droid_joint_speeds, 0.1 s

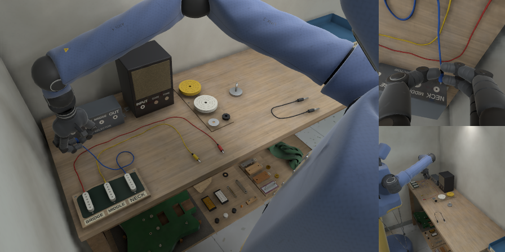R joints 105 -9 -112 76 -71 9 84, 807 267 57, 19 -4 -98, -3 100 -4, 1, tips 0 -14 159, 15 6 159, -15 12 161. Torso joints 652. Base. Camera 48 431 821, 52 -48 -71, -68 -74 0

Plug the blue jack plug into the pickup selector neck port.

[0.00, 0.00, 0.00, 0.00, 0.00, 0.00, 0.00, 1.00, 0.000, 0.000, 0.000, 0.000, 0.000, 0.000, 0.000, 0.010, 0.000, 0.000, 0.000, 0.000, 0.00]
